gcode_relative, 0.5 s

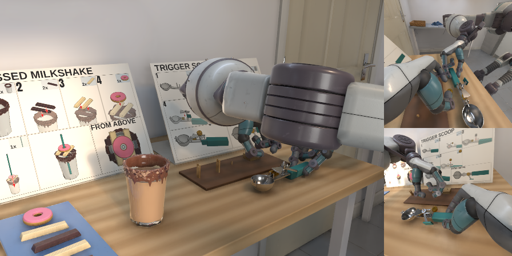R 679 134 22, 9 69 -72, 99 -13 -1, 8, tips 21 38 153, 23 77 155, 9 55 78. L 736 210 54, -57 3 -82, 7 100 -1, 17, tips 24 -32 133, 26 -84 135, 9 -55 92. Camera 223 967 396, 70 -66 -29, -68 -73 2

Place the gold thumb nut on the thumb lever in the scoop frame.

T1 G91 G1 X0.0 Y0.0 Z0.0 A0.0 B0.0 C0.0 S0.0
T2 G91 G1 X-10.5 Y-7.7 Z-18.2 A-0.2 B-0.1 C0.0 S17.3
